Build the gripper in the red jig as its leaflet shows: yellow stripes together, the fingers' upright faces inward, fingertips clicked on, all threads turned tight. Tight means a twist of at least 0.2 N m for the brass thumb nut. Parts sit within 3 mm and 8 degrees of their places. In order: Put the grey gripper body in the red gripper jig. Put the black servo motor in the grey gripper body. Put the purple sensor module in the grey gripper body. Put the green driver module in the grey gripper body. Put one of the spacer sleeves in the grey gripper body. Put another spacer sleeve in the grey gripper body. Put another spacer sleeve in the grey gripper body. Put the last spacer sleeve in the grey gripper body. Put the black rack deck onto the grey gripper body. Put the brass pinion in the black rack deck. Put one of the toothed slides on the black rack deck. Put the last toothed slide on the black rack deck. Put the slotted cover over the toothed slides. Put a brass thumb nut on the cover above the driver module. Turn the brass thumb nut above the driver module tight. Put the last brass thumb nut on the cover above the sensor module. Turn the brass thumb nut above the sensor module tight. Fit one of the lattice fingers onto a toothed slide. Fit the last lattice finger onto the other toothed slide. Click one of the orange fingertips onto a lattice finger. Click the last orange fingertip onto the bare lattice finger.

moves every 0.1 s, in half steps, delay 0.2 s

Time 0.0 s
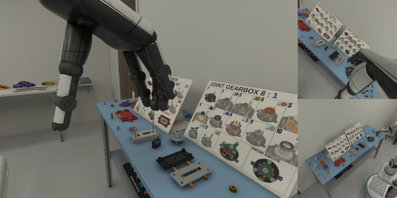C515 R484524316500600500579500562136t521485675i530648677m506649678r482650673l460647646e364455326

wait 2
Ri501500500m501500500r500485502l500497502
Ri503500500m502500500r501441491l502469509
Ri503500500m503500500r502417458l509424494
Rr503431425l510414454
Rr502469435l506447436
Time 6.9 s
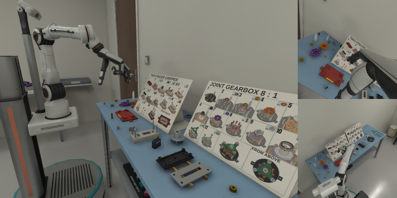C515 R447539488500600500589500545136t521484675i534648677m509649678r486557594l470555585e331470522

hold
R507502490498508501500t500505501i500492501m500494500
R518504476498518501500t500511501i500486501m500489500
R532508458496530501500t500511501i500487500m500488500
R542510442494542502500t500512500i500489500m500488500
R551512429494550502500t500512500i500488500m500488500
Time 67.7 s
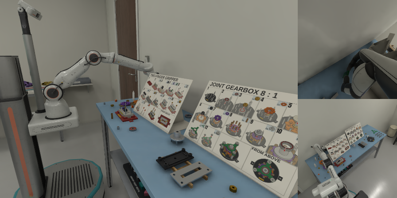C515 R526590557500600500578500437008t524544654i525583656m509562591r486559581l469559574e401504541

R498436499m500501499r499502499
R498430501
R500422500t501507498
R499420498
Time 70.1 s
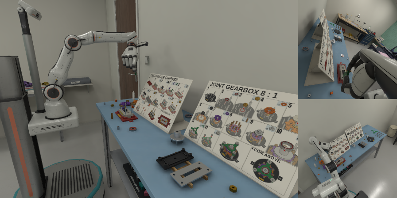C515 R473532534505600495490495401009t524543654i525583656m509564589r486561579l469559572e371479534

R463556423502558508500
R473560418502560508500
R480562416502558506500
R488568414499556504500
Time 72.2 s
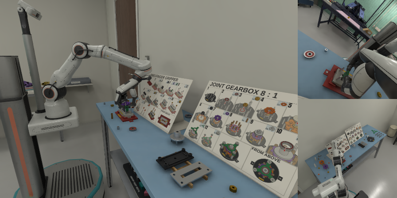C515 R462583491496600499409496460009t524543654i525583656m509564589r486561579l469559572e393492516

R498500501500498500500
R500500500500496500500
R501502502502494499500
R501504502501494498500
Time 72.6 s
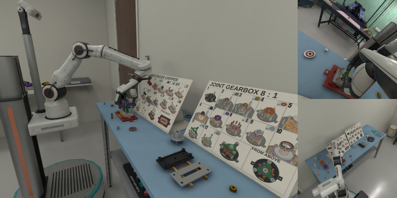C515 R462583491496600499409496459009t525543654i525583656m509564589r486561579l469559572e393492516

R501504502499494498500
R501504502
R500504500500498500500
R500506500
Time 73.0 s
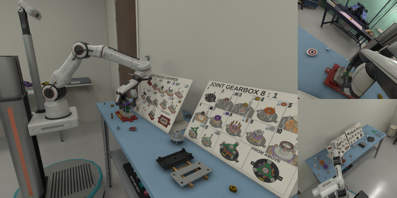C515 R463584491497600499411497455009t525543654i525583656m509564589r486561579l469559572e393492516

R498504501
R498504501
R498502499
R498502499
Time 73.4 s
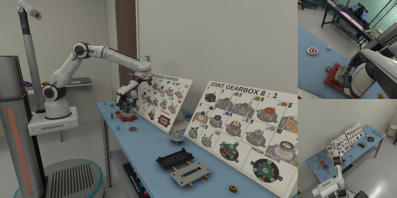C515 R463586491497600499411497454009t525543654i525583656m509564589r486561579l469559572e393492517

R498504499
R498506501
R498506501
R498506501
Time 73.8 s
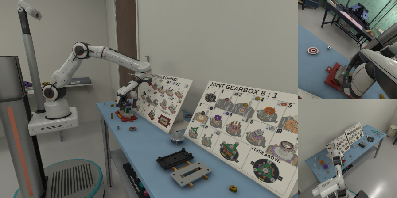C515 R463587491497600499411497454009t525543654i525583656m509564589r486561579l469559572e393492516

R498508501
R498510501
R498510501
R498506499
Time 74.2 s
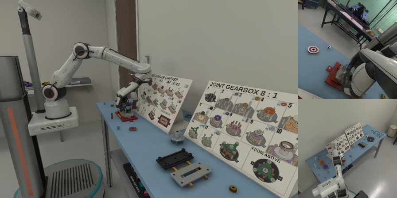C515 R463589491497600499411497454009t525543654i525583656m509564589r486561579l469559572e394493517

R498504499
hold
R498502501
R498504501
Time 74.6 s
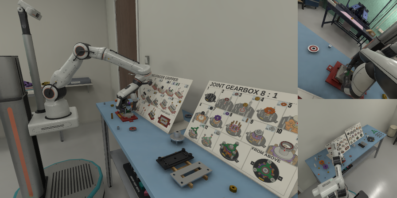C515 R463591491497600499411497454009t525543654i525583656m509564589r486561579l469559572e394493516

hold
R498504501t500507498i501492496
R498498501t501508498
hold
Rt501508498
hold
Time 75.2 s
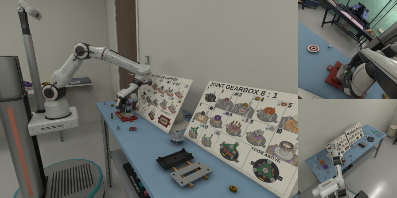C515 R463591491497600499411497454009t524543654i526583656m509564589r486561579l469559572e394493517

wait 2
Rt500504499i501496498
Rt500500499i500499500
Rt500499500i500501500
Rt500498500i500501500
Rt501498500i500502500
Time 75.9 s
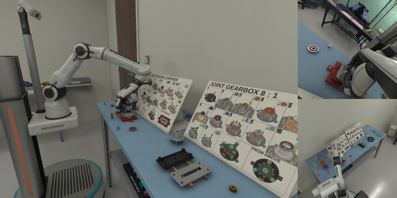C515 R463591491497600499411497454011t524542654i525584656m509564589r486561579l469559572e394493517

Rt500497500i499503500
Rt500494501i499509500m500498506r500498505l501498503
Ri498510500m500499508l501497505
Ri499508500m500500508r500497509l501497508
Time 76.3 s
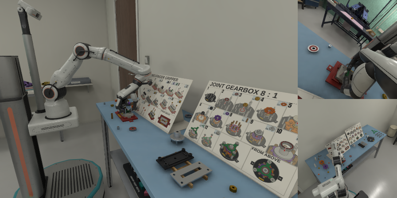C515 R463591491497600499411497454016t524539654i525588656m509563591r486560581l469559573e394493517

Ri500501500m500500509r500499506
Rt499499500m500499507r500500505l500500504
Ri500498500m500499506r500500503l500500502
Rr500500503l501500503
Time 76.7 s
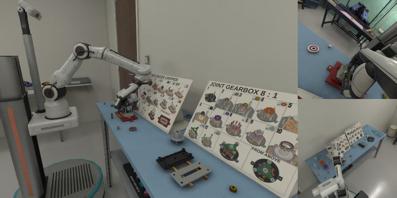C515 R463591491497600499411497454021t524536655i524595656m509562601r486558589l469556581e394493517

Rr500500503
Rt500502500r500499502l501500502
Rt501506499i501496499m500500498r500499499l500500499
Rt501509498i501493498m500499495r500500496l500500496
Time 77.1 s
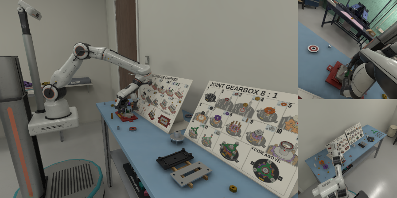C515 R463591491497600499411497454021t524536654i524594656m509562605r486558593l470556584e394493517

R498500501t501509497i501492497l501501496
Rt500499501i499503501m499500503r500500503l501500502
Rt500496502m500500503r500500503l500500503
Rt500494503i499506503m500500503r500500503
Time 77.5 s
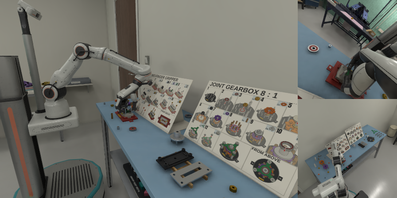C515 R463591491497600499411497454008t525544652i525587654m509561601r486558589l470556581e394493517

Rm500501502r500500501l500500501
R498498499
R498490501
R498476501
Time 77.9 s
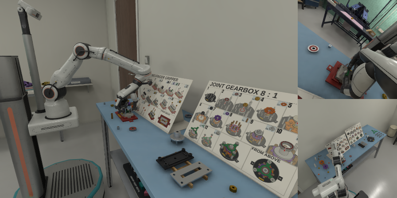C515 R463591491497600499411497454016t524539655i524593657m509561605r486557593l470556584e394493517

R498458501t500501499i500500499
R498446499t500502499i500498499
R498446499500498500500
R498446499500494500500t500502500
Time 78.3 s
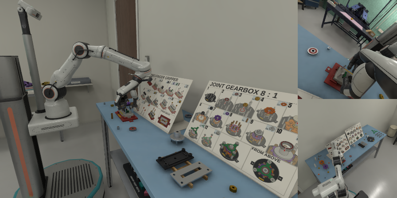C515 R463584491497600499411497454018t525539655i524594657m509562606r486557594l470556584e393492517

R494450493502484499500
R493452483504470499500
R491458476506456498500
R490460472508444498500
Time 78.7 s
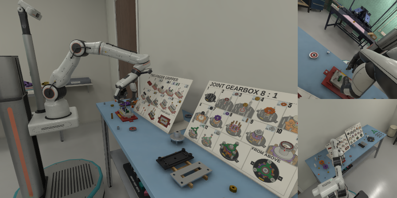C515 R463573490498600500415498447015t525541655i524593656m509562606r486557594l470556584e389489517

R489466470508440498500
R491470467508440498500
R491476469506440498500
R492478471506440498500
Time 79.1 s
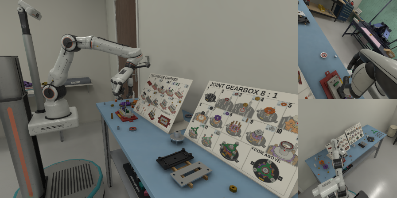C515 R461566484498600506445504417015t525541655i524593656m509562606r486557594l470556584e377481517

R494480471508438498500
R493482469508438498500
R494482471508438498500
R496484472506438498500
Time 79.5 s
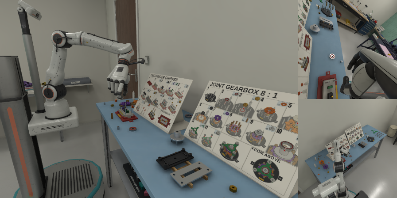C515 R460561477493599511494511401015t525541655i524593656m509562606r486557594l470556584e360474516

R497486474508440498500
R497488476510440497500
R499490475511440495500
R502494477510440493500
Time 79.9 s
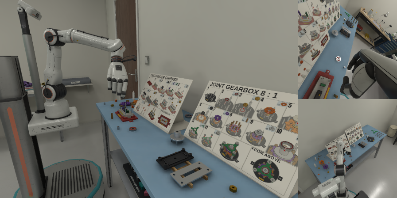C515 R459559472487598513533517407015t525541655i524593656m509562606r486557594l470556584e352472516

R504506476509440489500
R503518474509440487500
R500526471504444486500
R497530468500446485500
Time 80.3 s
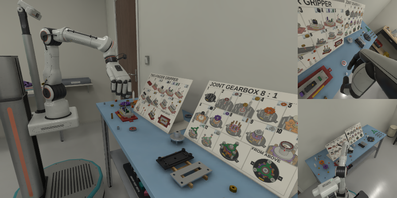C515 R460559467485598514572521433015t525541655i524593656m509562606r486557594l470556584e348471515

R493532469496450487500
R493532467496452487500
R493532467496454487500
R491534467496456487500
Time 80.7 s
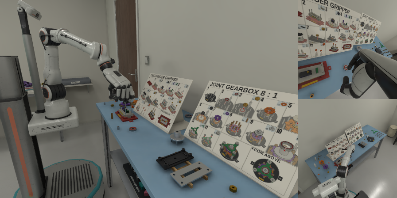C515 R459566460488599508594514468015t525541655i524593656m509562606r486557594l470556584e348472512

R491540467496454487500
R491542469497458488500
R492544471497462490500
R491544477500472492500
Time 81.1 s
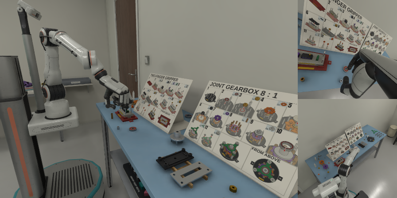C515 R458573452495600501600505502015t525541655i524593656m509562606r486557594l470556584e351473507

R494538487500484494500
R497524497
R498510501
R498500501500500500500
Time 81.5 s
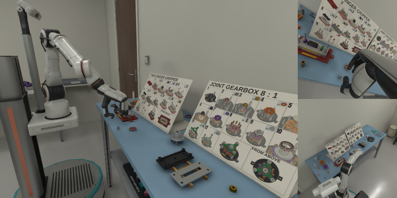C515 R457582448500600500598500520015t525541655i524593656m509562606r486557594l470556584e356475500

hold
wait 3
R501498502
R501498504
hold
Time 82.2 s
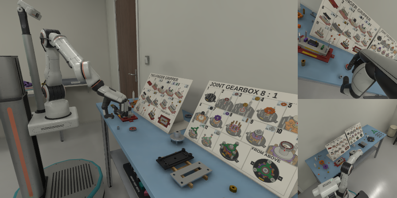C515 R457583448500600500598500520015t525541655i524593656m509562606r486557594l470556584e356475500

hold
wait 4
R498518499
R497540497
R497560497500502500500
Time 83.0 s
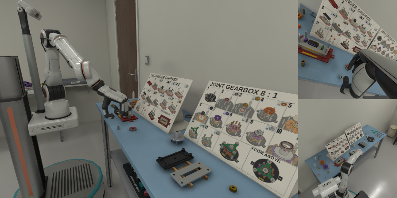C515 R457583448500600500598500520015t525541655i524593656m509562606r486557594l470556584e356475500

R498564499499502498500
R498554501
R498536501
R499518502
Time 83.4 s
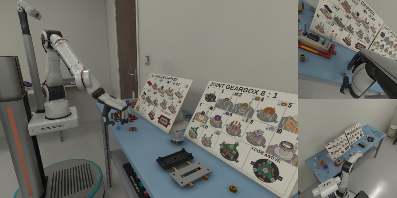C515 R457594447500600500598500520015t525541655i524593656m509562606r486557594l470556584e360477496

hold
hold
hold
hold
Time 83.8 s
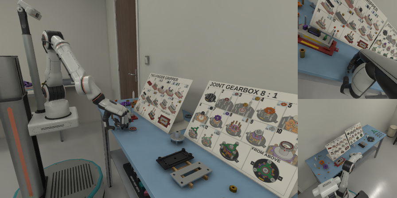C515 R457599447500600500598500519015t525541655i524592656m509562606r486557594l470556584e361478495

Rt500504500i501495501
Rt500510500i501490501
Rt500510500i501489501
Rt500508500i500495500
Rt500495500
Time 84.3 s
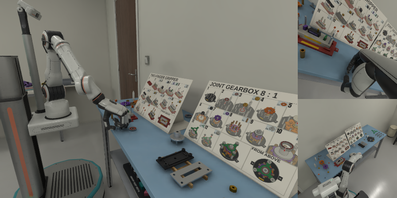C515 R457599447500600500598500519005t525547655i525585657m509562606r486557594l470556584e361478495

Rt500497499i500498499m500500498r500500499l500500499
Rt500500498i501495498m500499495r500500496l501500496
Rt500506497i501492497l501501496
Rt500506498m500500495r500500496l501501496
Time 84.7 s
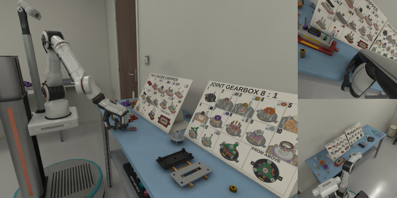C515 R457599447500600500598500520002t525548654i526581656m509562603r486557592l470556583e361478495

Rt501506498m500500495r500500496l501501496
Ri501495499r500500496
Rm500500496r500501496l500501497
Rt501506498i501494498m500500496r500501496l500501497
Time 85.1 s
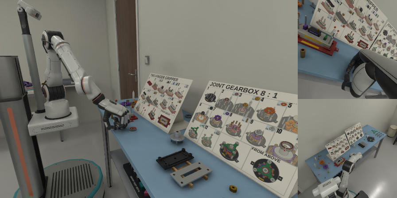C515 R457599447500600500598500520000t524549653i526578656m509561597r486557587l470557578e361478495

Rm500500496r500501496l500501497
Rm500500496r499501496l500501497
R498490501
R498476501m500501497r499502498l500501498
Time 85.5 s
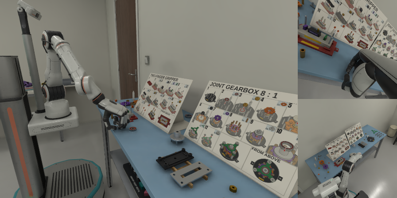C515 R457599447500600500598500520000t524549654i526578656m509561593r486558582l470558574e361478495

R500458506500502500500
R502446514500504500500m500502499r500502499
R502432530499512502500
R505420555499522504500
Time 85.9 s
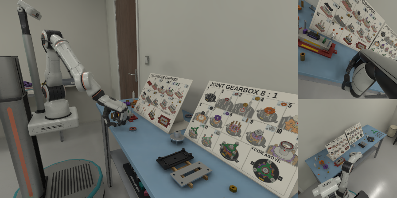C515 R457593448500600500598500519000t524549654i526578656m509562589r486560580l469559572e360477497

R506420573499528504500
R507426577499530504500
R506434579499530504500
R505442582499528504500
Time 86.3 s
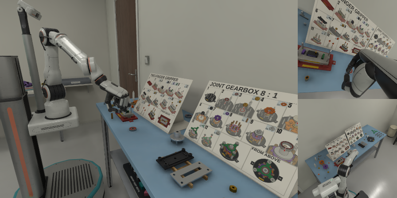C515 R458577460498600499600502501000t524549654i526578656m509564589r486561580l469559572e350472508

R505450582499528504500
R505462582501528502500
R503480584502526499500
R499496585502526499500
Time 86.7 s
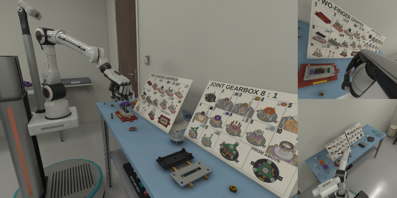C515 R459564480496600499597504477000t524549654i526578656m509564589r486561580l469559572e335470519

R499510585499526498500
R500520581499526496500
R500530579499524496500
R500542573498522494500
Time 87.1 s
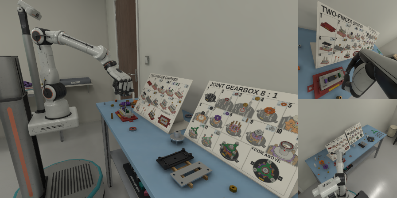C515 R459566498498600499591502458000t524549654i526578656m509564589r486561580l469559572e330470520

R499552563498520494500
R499550540501514496500
R499540519502506499500
R499526504
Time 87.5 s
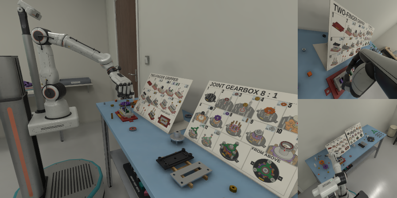C515 R459574511501600497584498447000t524549654i526578656m509564589r486561580l469559572e331470519

hold
R499500498
hold
hold
